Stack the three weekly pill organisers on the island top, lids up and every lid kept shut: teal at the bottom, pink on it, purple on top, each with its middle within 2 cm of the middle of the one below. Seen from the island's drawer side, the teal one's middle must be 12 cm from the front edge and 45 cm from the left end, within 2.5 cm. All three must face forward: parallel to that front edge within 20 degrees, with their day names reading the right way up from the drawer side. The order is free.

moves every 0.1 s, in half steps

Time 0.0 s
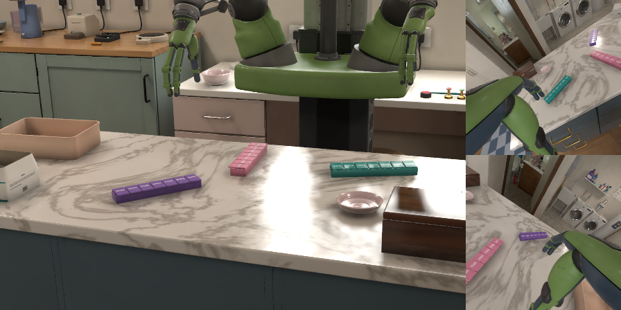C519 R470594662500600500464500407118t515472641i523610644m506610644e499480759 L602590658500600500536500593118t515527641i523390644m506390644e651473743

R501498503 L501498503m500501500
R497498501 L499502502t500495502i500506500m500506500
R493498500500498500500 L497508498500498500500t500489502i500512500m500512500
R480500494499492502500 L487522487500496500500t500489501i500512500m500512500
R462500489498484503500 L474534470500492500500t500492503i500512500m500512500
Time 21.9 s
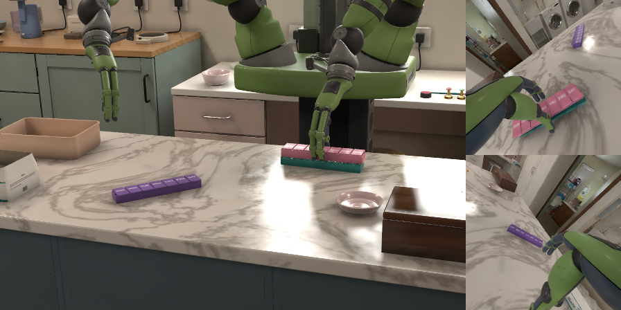C519 R426604645496599488526489404118t515473641i523609644m506609644e444513759 L550627636500600500542500591063t519474647i524396644m506396644e621502691

R520500475t500512502i500488500m500488500 L501450503500502500500
R535502456t500508503i500488500m500488500 L501432503500504500500
R554512428t500510500i500488500m500488500 L497416505500512500500
R567522405t500508499i500488500m500488500 L494410506500522500500
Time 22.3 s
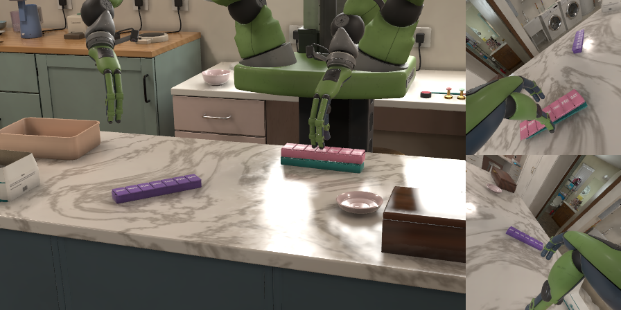C519 R429605639496599488526489404090t515487645i523592644m506592644e446515754 L550619637500600500543500590063t519474647i523396644m506396644e622496695

R578532391t500504498i500495500m500495500 L489416509500536500500
R580538388t500505500i500497500m500497500 L485430512500546500500
R579540389t500505502i500497500 L481446514502554501500e545500501
R576542394t500514504i499489499m500494499 L477466516502560501500e564528476
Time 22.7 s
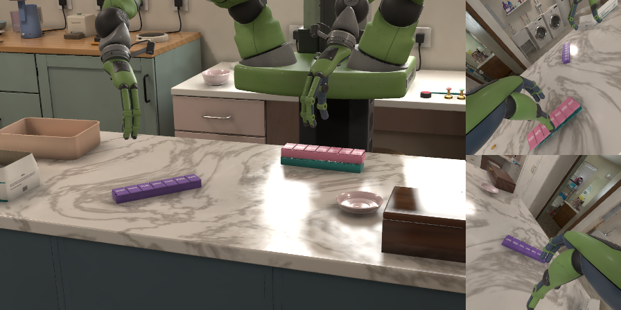C519 R439610624497599488526489404078t515492645i523585644m506586644e454524739 L549608638501600500558500581063t519474647i523396644m506396644e625491701

R572542401t500498497i500499500m500499500 L477480516500564500500e583558452
R565544411t500499496i500503500 L474490517499570502500
R555542426t500504500i500496500m500497500 L473494518499574502500
R539536446t500497498i500502500m500501500 L471496519501578503500
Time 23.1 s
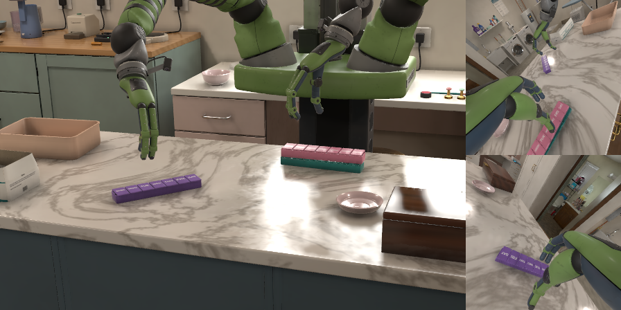C519 R451617608496599488526490404070t515497645i523581644m506583644e464537727 L544605640501600500584499554063t519474647i523396644m506396644e637500693

R525526466t500500499 L471494519501582503500
R511516483t500506501i500497500m500499500 L471494519501584503500
Rt500502500i500502500m500501500 L471494519501584503500
L469496520501582503500
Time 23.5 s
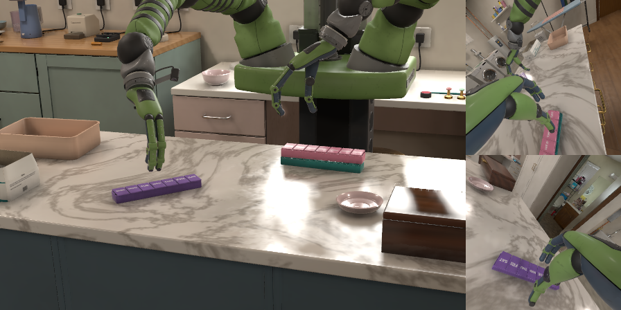C519 R454621603496599488526489404067t515500645i523580644m506583644e468543723 L539605643500600500599500514063t519474647i523396644m506396644e647520682

Rt500497499 L471498519500580500500
L473498518500570500500e470596455
L480500515500558500500
R501498503 L485500512500540500500
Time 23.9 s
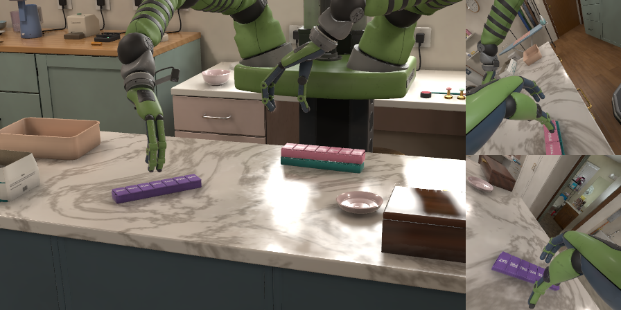C519 R454621603496599488527489404072t515497644i523584644m506584644e468543723 L535605645500600500597500475063t519474647i523396644m506396644e645535675

R502498504 L492500509500526500500
L494498506
hold
hold
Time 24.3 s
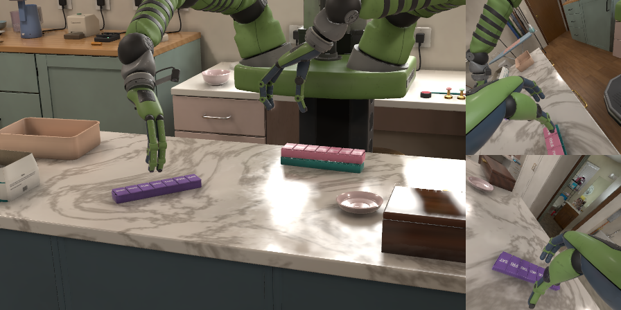C519 R454621603496599488526489404072t515497644i523584644m506584644e468543723 L534605646500600500593500464063t519474647i523396644m506396644e642539674

hold
hold
L501498503
R501496503
R501494506 L499498504
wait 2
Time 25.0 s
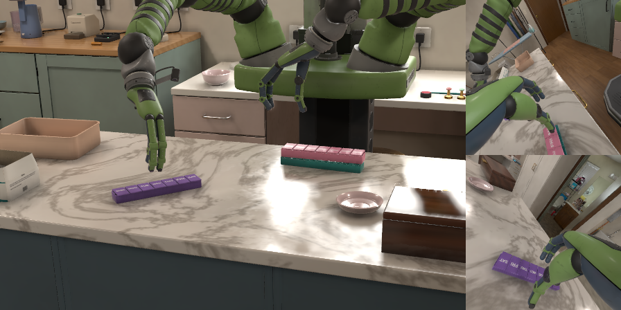C519 R454621603496599488526489404072t515497644i523584644m506584644e467543723 L534605646500600500593500464063t519474647i523396644m506396644e642539674

hold
R501498503
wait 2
Rt502516502i500517500m500517500
Rt503522502i500518500m500521501
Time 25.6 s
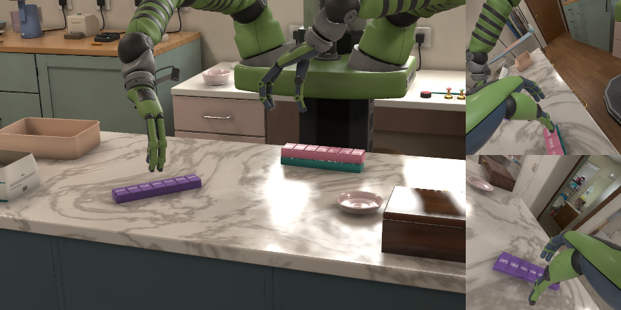C519 R454621603496599488526489404074t516506646i523595644m506595644e467542723 L534605646500600500593500464063t519474647i523396644m506396644e642539674

Rt503522502i500515500m500518500
Rt502516500i500509499
Ri500505500
hold
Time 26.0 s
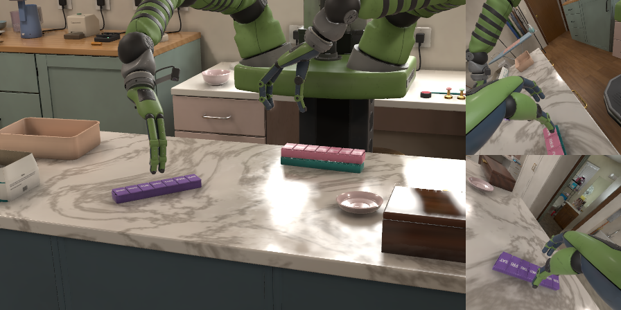C519 R454621603496599488526489404066t519526647i523607644m506607644e467542723 L534605646500600500593500464063t519474647i523396644m506396644e642539674

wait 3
R501508503
R501520503
R501536503
R501546503
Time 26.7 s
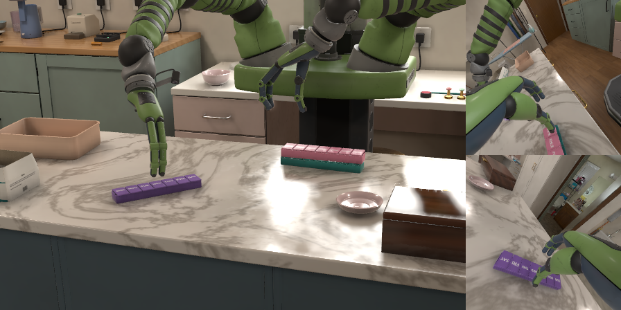C519 R454623603496599488526489404065t519527646i523607644m506607644e467544723 L534605646500600500593500464063t519474647i523396644m506396644e642539674

R501548503
R501544503
R501532503
R501522503
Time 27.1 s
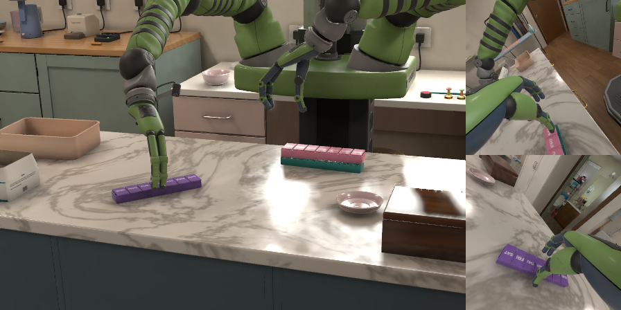C519 R454630603496599488527489404065t519527646i523607644m506607644e467548722 L534605646500600500593500464063t519474647i523396644m506396644e642539674

hold
R501504503
hold
hold
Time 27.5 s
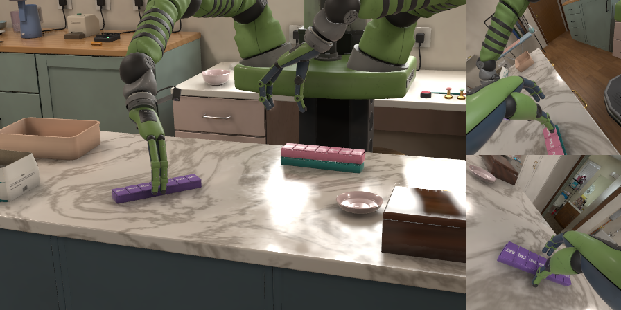C519 R454632603496599488526489404065t519527646i523607644m506607644e467550722 L534605646500600500593500464063t519474647i523396644m506396644e642539674

hold
Rt501509500i500496501m500493501
Ri502493501m500493500
Rt501508499i503493501m501493500
Rt501504500i502493501m501493500
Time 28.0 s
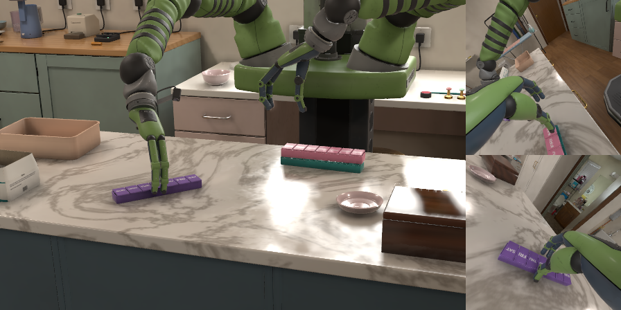C519 R454632603496599488526489404048t520536646i525600645m507599644e467550722 L534605646500600500593500464063t519474647i523396644m506396644e642539674

Ri501493501m500493500
Rt500501500i500493501m500493500
Ri499493500m499493499
Rt500504499i499493500m500493499
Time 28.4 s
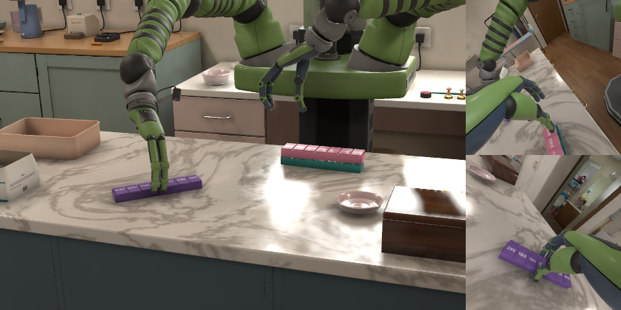C519 R454632603496599488526489404041t520536646i525591646m506593644e467550722 L534605646500600500593500464063t519474647i523396644m506396644e642539674

Ri499493500m500494499
Ri499493500m500494499
Rt501506499m500494499
hold
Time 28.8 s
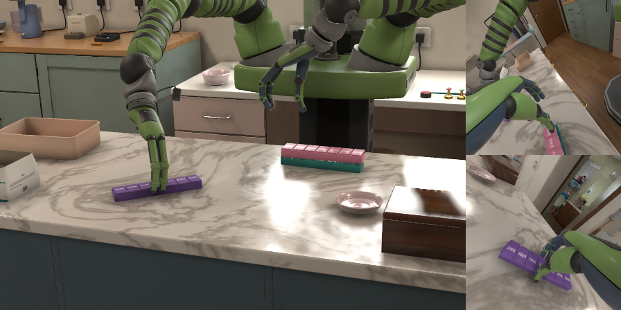C519 R454632603496599488527489404040t520535646i525588646m506591643e467550722 L534605646500600500593500464063t519474647i523396644m506396644e642539674

hold
hold
R501488503
R501474503
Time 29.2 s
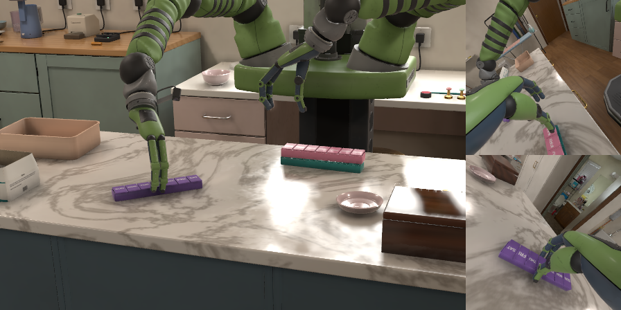C519 R454632603496599488527489404040t521535646i525588646m506590643e467550722 L534605646500600500593500464063t519474647i523396644m506396644e642539674

R502454504
R503436509500498500500
R510426524500492500500
R518422546500482500500
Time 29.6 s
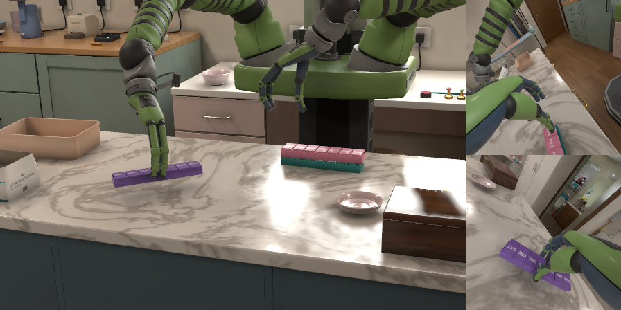C519 R455623604496599488528489405039t521535646i524588646m506590643e466544723 L534605646500600500593500464063t519474647i523396644m506396644e642539674

R531432576500470500500
R542446606500456500500
R556464632500446500500
R566480648501438498500
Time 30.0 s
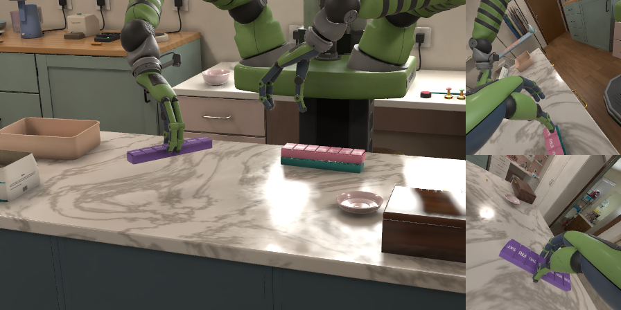C519 R461615620498599487548489413039t521535646i524588646m506590643e458529734 L534605646500600500593500464063t519474647i523396644m506396644e642539674

R570494658501434498500
R572504662501432498500
R568516660501432498500
R566526653501434498500
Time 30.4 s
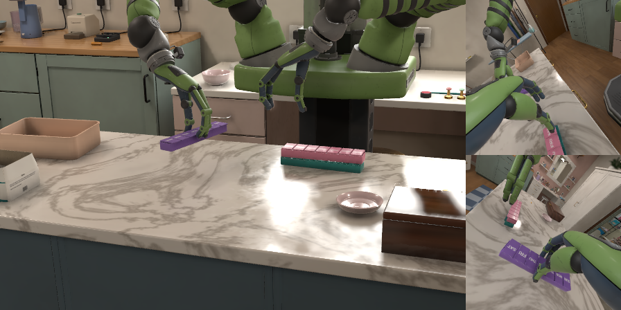C519 R471616640502599487572489432039t521535646i524588646m506590643e446521748 L534605646500600500593500464063t519474647i523396644m506396644e642539674

R558536633501444498500
R548540607501454498500
R533536576501468498500
R522528546501480498500
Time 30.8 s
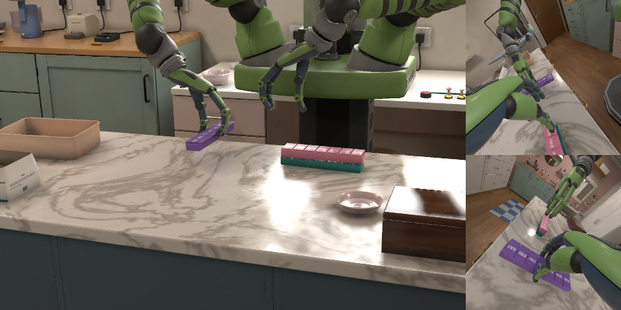C519 R479622659506599488588489454039t521535646i524588646m506590643e440522756 L534605646500600500593500464063t519474647i523396644m506396644e642539674

R510518524
R507508512
hold
hold
hold
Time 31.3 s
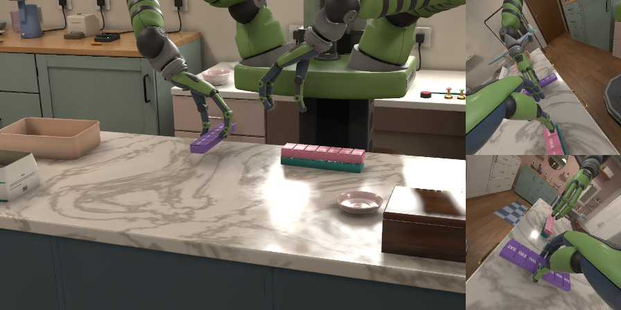C519 R480624661507599489590489457039t521535646i524588646m506590643e439523756 L534605646500600500593500464063t519474647i523396644m506396644e642539674

hold
R499512502500496500500e502510489
R500524500500494500500
R500536500
R502540501500496500500
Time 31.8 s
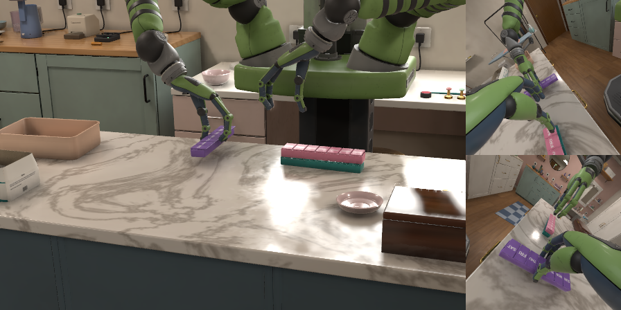C519 R480626661507599489590489458039t521535646i524588646m506590643e439525755 L534605646500600500593500464063t519474647i523396644m506396644e642539674

R502534501
R501524503
R502514501
hold
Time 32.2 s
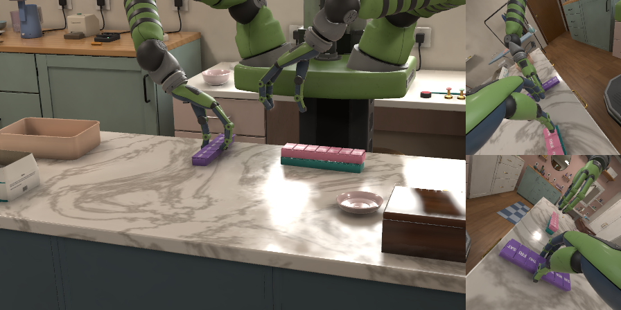C519 R480631661507599489591489459039t521535646i524588646m506590643e438528753 L534605646500600500593500464063t519474647i523396644m506396644e642539674

hold
hold
hold
Rt498493501i499507500m500506501
Ri498507500
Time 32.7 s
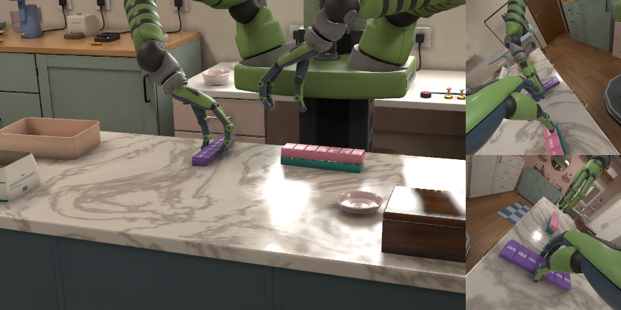C519 R480632661507599489591489459042t521534646i524590646m506591644e438528753 L534605646500600500593500464063t519474647i523396644m506396644e642539674

Rt499493500i498507499m499507500
Rt500496500i500507499m500507500
Rt500498500i500507499m500507500
Ri501507499m500507500
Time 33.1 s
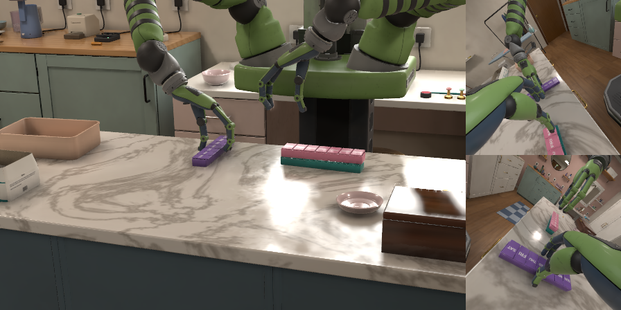C519 R480632661507599489591489459059t520527647i523600645m506601644e438528753 L534605646500600500593500464063t519474647i523396644m506396644e642539674

Ri500507499m500506500
hold
hold
hold
R501488503
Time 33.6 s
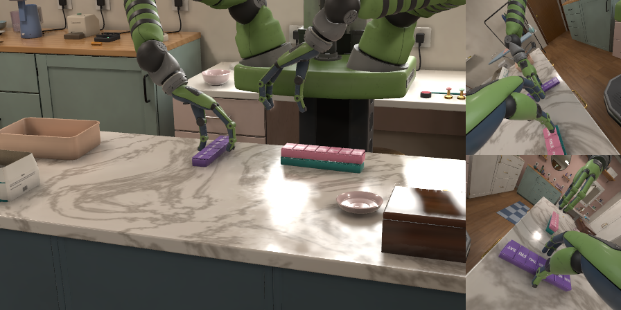C519 R480632661507599489591489459066t519527647i523607644m506607644e438528753 L534605646500600500593500464063t519474647i523396644m506396644e642539674

R501474503
R499450504
R497430508500502500500
R493412522502506501500
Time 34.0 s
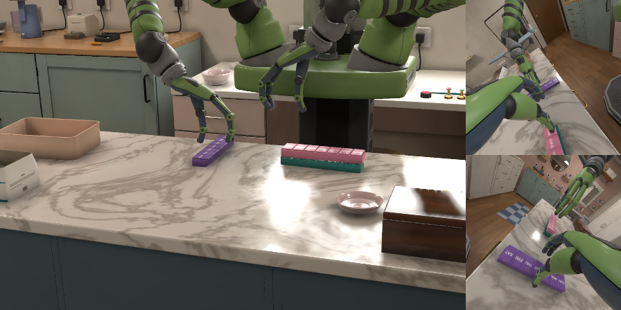C519 R480627661507599489591489459066t519527647i523607644m506607644e439525755 L534605646500600500593500464063t519474647i523396644m506396644e642539674

R484402542503512502500
R471400575505520503500 L496498502
R458406602507530504500 L487498505
R446422630509538504500 L463502511
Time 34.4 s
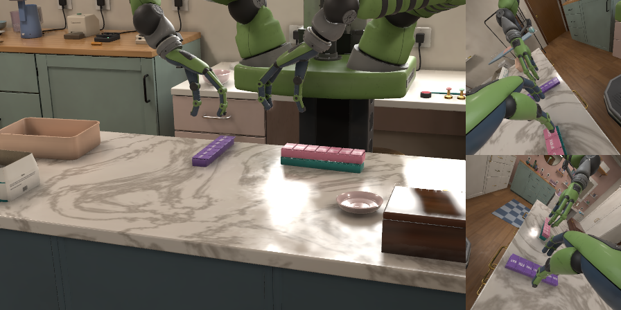C519 R475610672504599491586492449066t519527647i523607644m506607644e440511766 L533605647500600500593500464063t519474647i523396644m506396644e642539674

R440440646512542503500 L434508519
R437462651512544503500 L396522526
R439480647512542503500 L364534534e380526482
R447492628511538502500 L343546539e361538484
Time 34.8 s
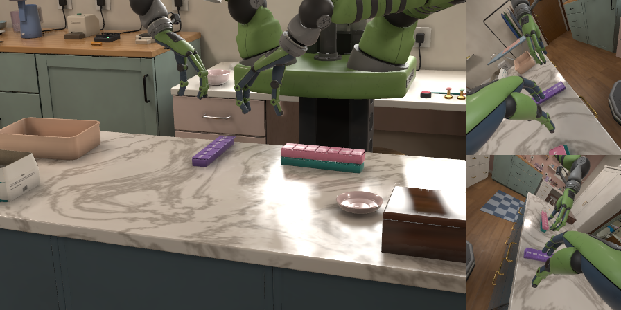C519 R465604695501600496572497431066t519527647i523607644m506607644e444495787 L517608650500600500593500464063t519474647i523396644m506396644e631540672

R458498605509530501500 L339556541
R471498572507522500500 L356558538
R481498545 L379556532
R492498523 L417546523
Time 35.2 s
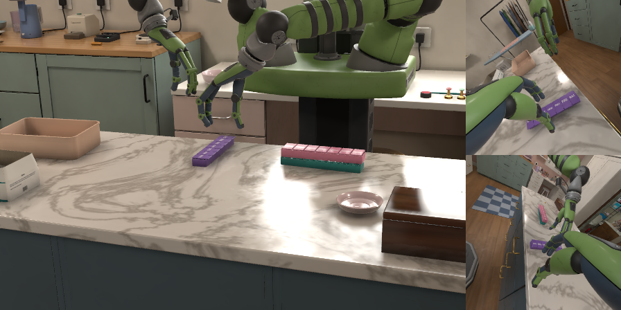C519 R461604706500600499564499423066t519527647i523607644m506607644e448489797 L496617656500600500593500464063t519474647i523396644m506396644e610546670

L448534516
L476522508
hold
L498502503
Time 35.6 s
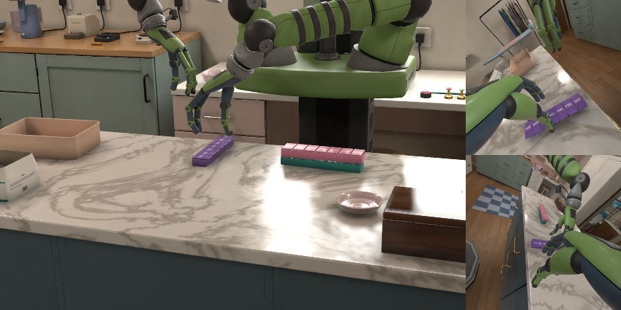C519 R460604707500600500563499423066t519527647i523607644m506607644e448489798 L491621657500600500593500464063t519474647i523396644m506396644e603549671

hold
hold
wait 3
L504498501
R504498501 L506498499
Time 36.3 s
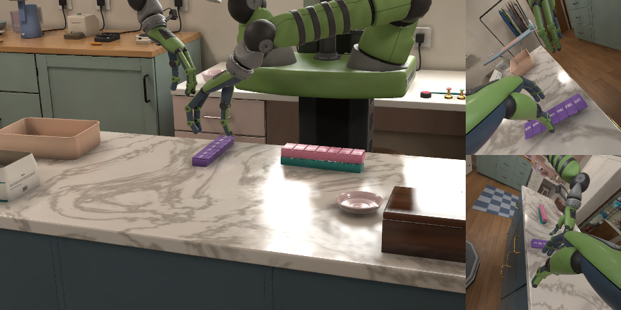C519 R460604707500600500563500423066t519527647i523607644m506607644e448489798 L491621657500600500593500464063t519474647i523396644m506396644e603549671

hold
hold
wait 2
L502508501
R502498501 L502520501
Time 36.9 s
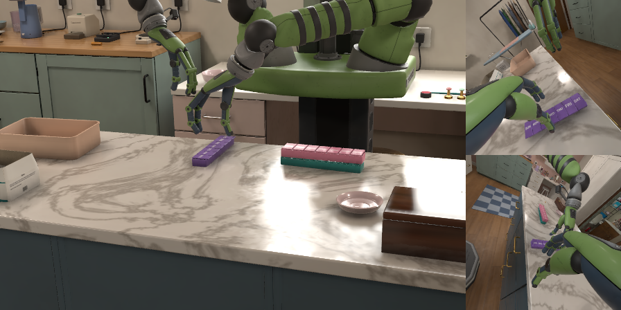C519 R461604707500600500563500423066t519527647i523607644m506607644e448489798 L491621656500600500593500464063t519474647i523396644m506396644e603549671

L502538501
L502546501
L502548501
L502542501
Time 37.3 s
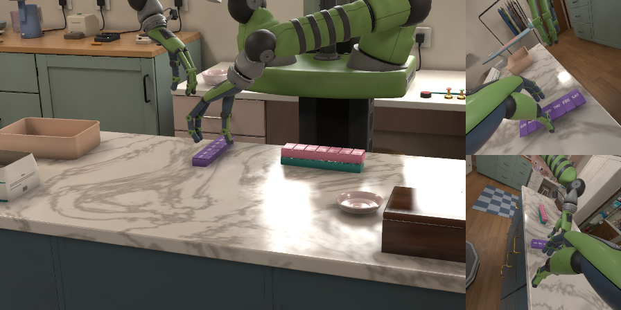C519 R460604707500600500563500423066t519527647i523607644m506607644e448489798 L491627656500600500593500464063t519474647i523396644m506396644e603552671

L502532501
L502522501
hold
hold
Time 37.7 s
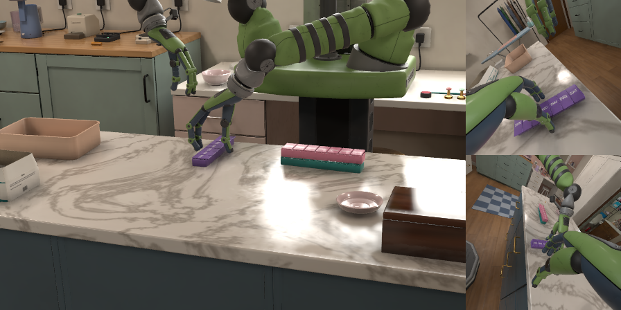C519 R460604707500600500563500423066t519527647i523607644m506607644e448489798 L491632656500600500593500464063t519474647i523396644m506396644e602555670

hold
L503500502
hold
hold
Lt501496499i501506500m500507500
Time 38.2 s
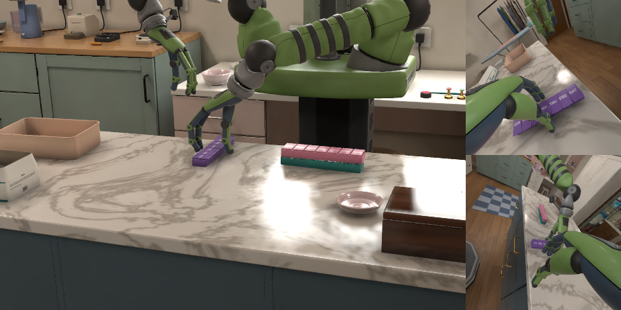C519 R460604707500600500563500423066t519527647i523607644m506607644e448489798 L491632657500600500593500464063t519474647i523396644m506396644e602555670

Lt501493500i502507501
Lt501492500i502507501m501507500
Lt501492500i501507501m501507500
Li500507500m500507499
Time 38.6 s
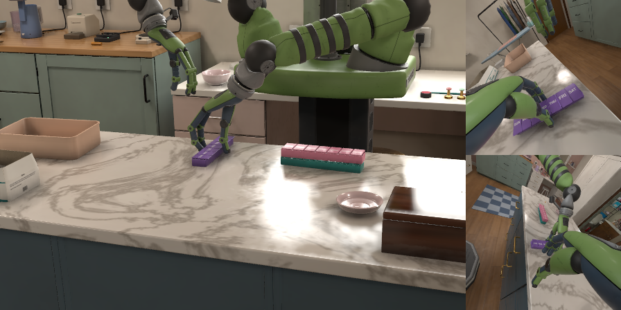C519 R460604707500600500563500423066t519527647i523607644m506607644e448489798 L491632657500600500593500464043t520464647i525406645m507406644e602555670

Li500507500m500506499
Lt501497499i500507500m500506500
Li500507500
Li500507500m499505500
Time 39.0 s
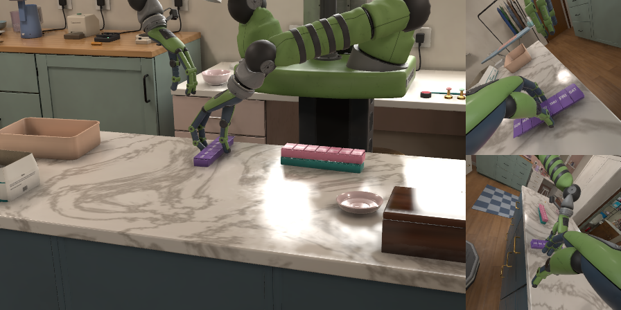C519 R460604707500600500563500423066t519527647i523607644m506607644e448489798 L491632657500600500593500464040t521466646i525411645m507411644e602555670

Lt500494500
hold
Lm500503499
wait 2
L502486501e498506499
L502472501e504496501
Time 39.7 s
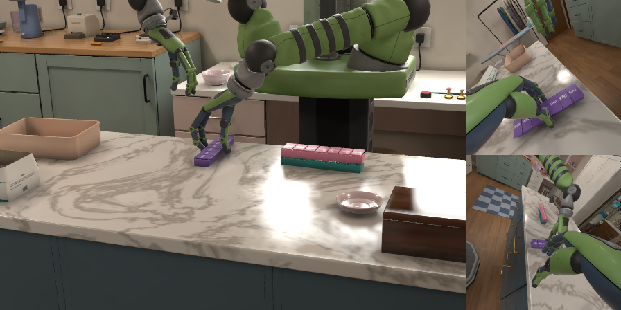C519 R460604707500600500563500423066t519527647i523607644m506607644e448489798 L491632657500600500593500464040t521466647i525411645m506412643e602555670

L503448499
L508428498500496500500
L519412496500488500500
L536408490500476500500
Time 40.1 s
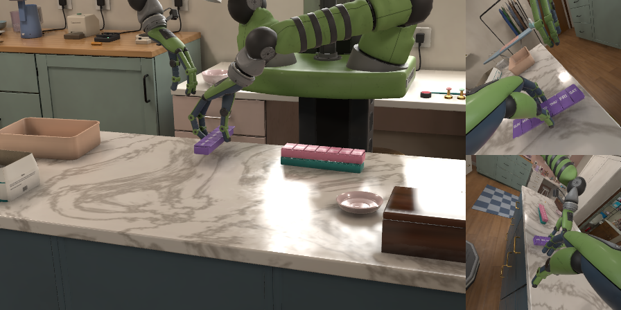C519 R460604706500600500563500423066t519527647i523607644m506607644e448489798 L491623656500600500594500466040t521466647i525411645m506412643e604550671

L558412481500460500500
L580422474500444500500
L598444469502430501500e592378531
L607464466502422501500e585370543
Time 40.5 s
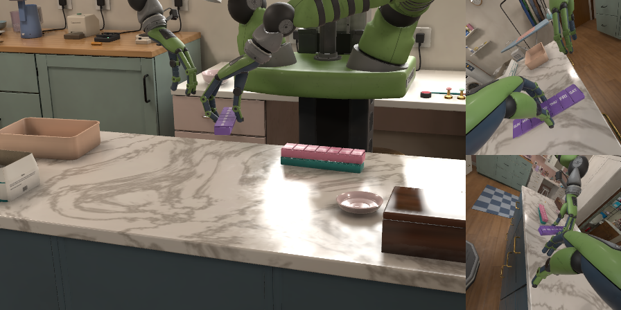C519 R460604707500600500563499423066t519527647i523607644m506607644e448489798 L501611653500600500600500490040t521466647i525411645m506412643e615534673

L614484463502418501500e566366556
L614492463500418500500e538358572
L615498462500416500500e510356586
L614498463500416500500e484360595
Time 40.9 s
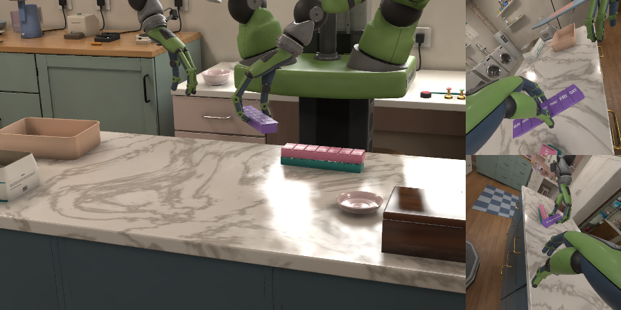C519 R461604707500600500563500423066t519527647i523607644m506607644e448489798 L518610647500600500594500533040t521466647i525411645m506412643e624512683

L614496463500418500500e463372598
L611494464500420500500e452390596
L608492465500422500500e453412584
L607492463499422502500e465438566
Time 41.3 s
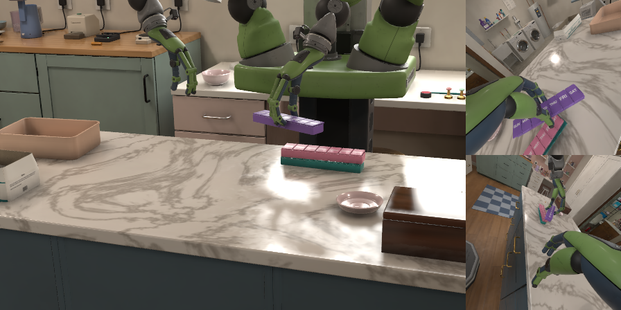C519 R461604707500600500563500423066t519527647i523607644m506607644e448489798 L535610641500600500572499569040t521466647i525411645m506412643e618494697

L597494467497430501500
L584496472498440499500
L558498481498456499500
L537498489500470500500
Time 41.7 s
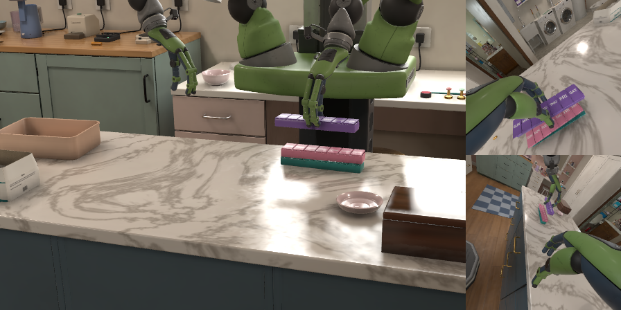C519 R461604706500600500563500423066t519527647i523607644m506607644e448489798 L549609636500600500545500589040t521466647i525411645m506412643e617489703

L519500496
hold
hold
hold
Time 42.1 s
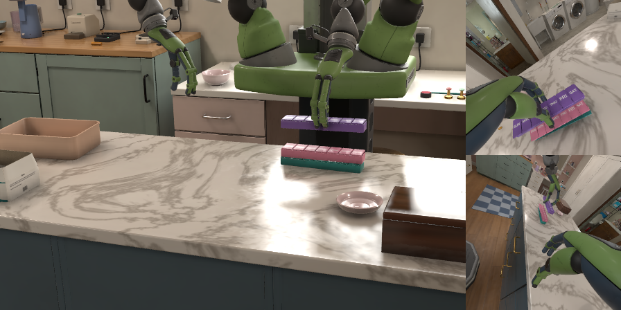C519 R460604707500600500563500423066t519527647i523607644m506607644e448489798 L551609636500600500539500592040t521466647i525411645m506412643e617488704

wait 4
L501498503
hold
hold
L502510501
L502524501
L502542501
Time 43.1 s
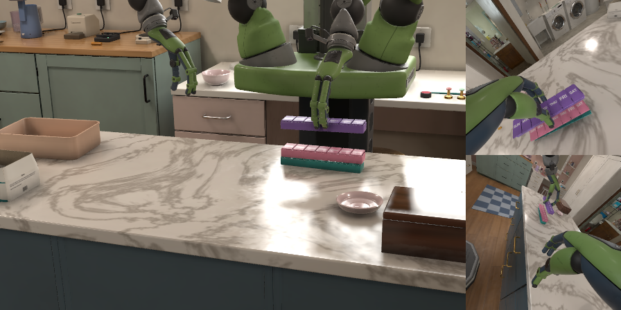C519 R461604707500600500563500423066t519527647i523607644m506607644e448489798 L551610636500600500539500592040t521466647i525411645m506412643e616489703

L502552501
L502554501
L502548501
L501536503
